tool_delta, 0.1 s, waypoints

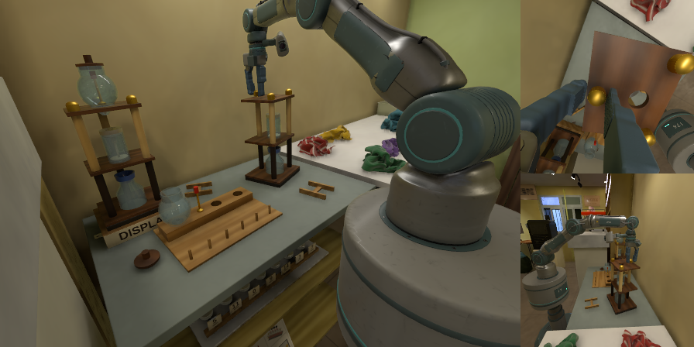R -6 97 1010, 1 100 -1, 78 -1 -63, 34. Base. Camera 453, -2 41 91, 100 6 0

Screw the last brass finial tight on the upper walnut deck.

R505500500500500468500 B501500500
